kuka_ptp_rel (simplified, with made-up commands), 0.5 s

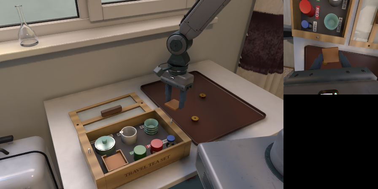R joints -1 37 35 120 -30 35 -69, 423 213 115, -7 2 -100, 82 56 -4, 53. Torso joints 532. Base. Camera -236 413 594, 83 -10 -55, -13 -99 -1

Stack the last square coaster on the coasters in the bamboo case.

PTP_REL {A1 -13.89, A2 -0.61, A3 1.09, A4 0.20, A5 5.17, A6 0.16, A7 16.54}
GRIP(45.0)
